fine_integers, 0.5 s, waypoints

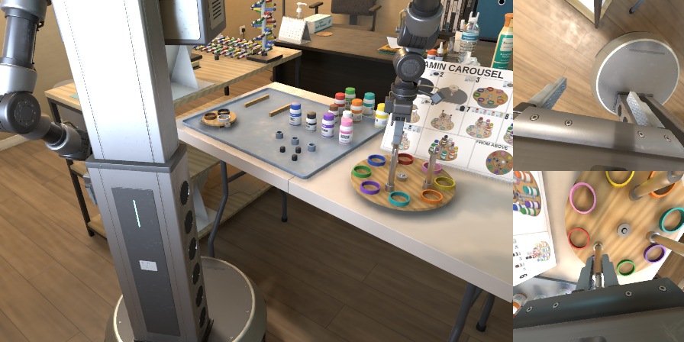R 163 -634 840, 0 0 -100, -99 13 0, 15. L 95 248 584, 8 -3 -100, -13 -99 2, 110. Base. Camera -934 -457 1373, 84 17 -51, 18 -98 -3
16271,-63368,84040,-20742,23575,2,1501,9520,24782,58383,31122,-1959,1304,11000,0,0,0

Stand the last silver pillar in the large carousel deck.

16308,-63393,82677,-20740,23573,-7,0,9500,24780,58386,31120,-1960,1303,11000,0,-2,-1
